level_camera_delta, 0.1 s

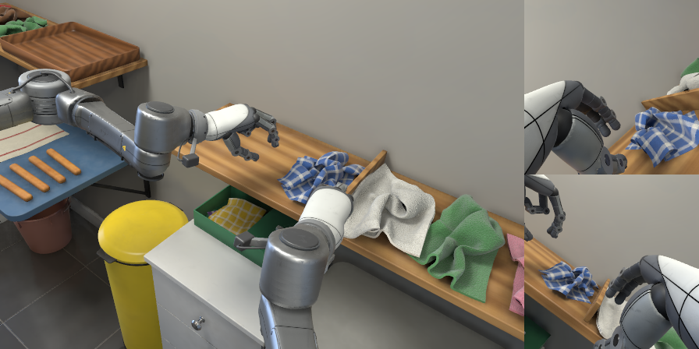R 144 491 524, 25 82 51, 39 -57 73, 59, tips 12 13 134, 26 89 135, 7 88 135, -11 44 71. L 35 474 726, 57 77 29, -68 64 -35, 33, tips 15 -26 134, 26 -75 135, 7 -76 135, -11 -43 71. Base. Camera 1637, 4 60 80, 100 -7 0

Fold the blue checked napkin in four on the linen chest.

R503494501500501498501t500500500i500499500m500500500r500500500 L511501502501500499501t500500500i500500500m500500500r500500500
